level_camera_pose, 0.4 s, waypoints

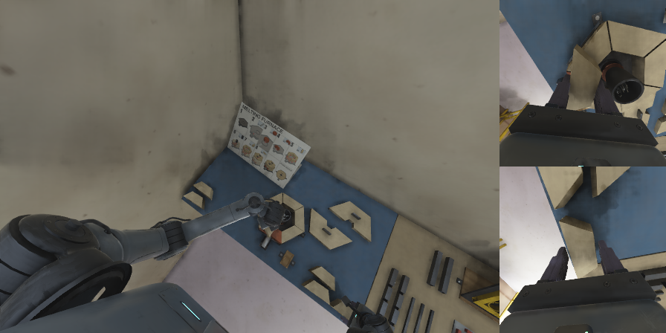R 408 962 -223, 0 100 0, 61 0 79, 58. L 82 881 125, 0 100 0, 91 0 42, 45. Base. Camera 1018, 0 91 41, 100 0 0
R602741194500600500561500579058 L520720281500600500591500542045 B500500500

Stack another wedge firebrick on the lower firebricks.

R602742194500600500561500579033 L520722281500600500591500542033
